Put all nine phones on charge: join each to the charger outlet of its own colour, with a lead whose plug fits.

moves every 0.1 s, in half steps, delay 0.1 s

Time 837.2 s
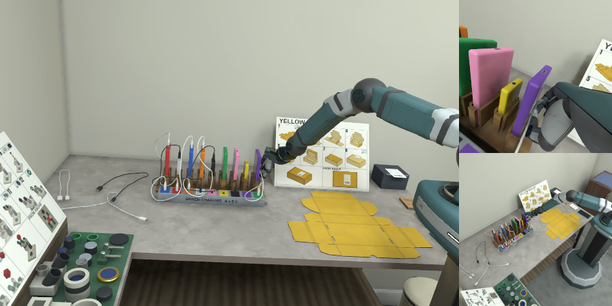C521 R548660605464593500489495599002t517535607i518559608m507545564e606553521

R498500501501498498500
R498500501499502502500
hold
hold
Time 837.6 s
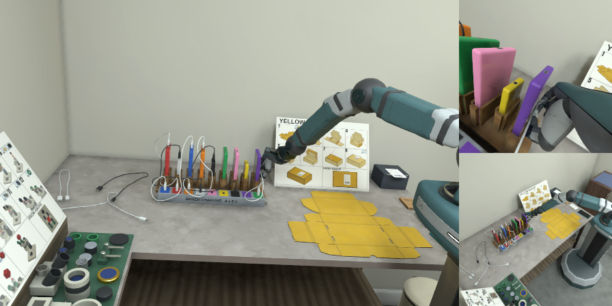C521 R548660605465594500488495599002t517535607i518559608m507545564e606553521

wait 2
Rt503509495i502491495m500499502
Rt503516492i503485492
Rt504520488i504482488m500500501
R500500500500500500500m500500499
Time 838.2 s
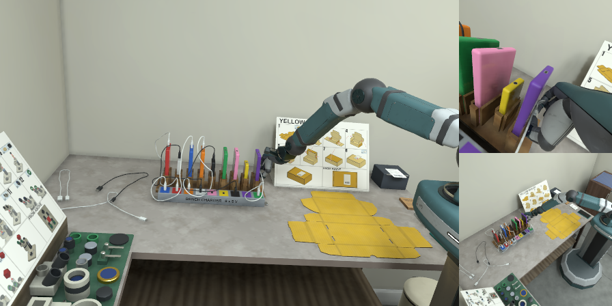C521 R548660605465594500488495599001t518535607i518559608m507544565e606553521

R504502501500502500500m500501498
R513500502501504502500
R523492501499508504500
R532480501500512508500t501516491i503485491m500500499
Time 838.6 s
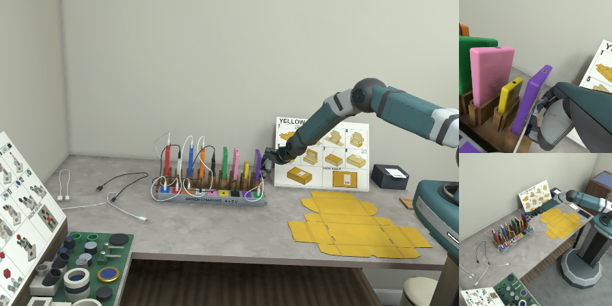C521 R549660605464593501489495599001t519536607i518559608m507545564e606553521

R529460492498512509500t500512494i502488494m500500498
R520450484498508507500t500510495i502490495
R511466488499504504500t500511494m500500499
R503488497501502502500t500510495
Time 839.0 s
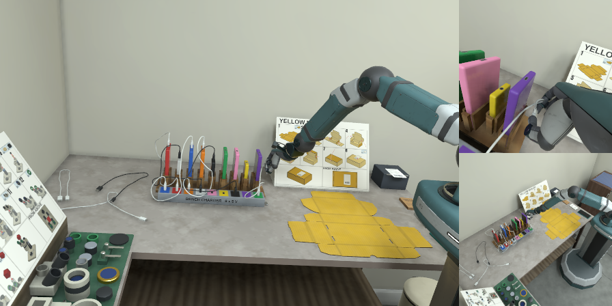C521 R554652603459591503497495600001t519535608i518559608m507545562e609543521

R500500500m500500501
hold
hold
hold
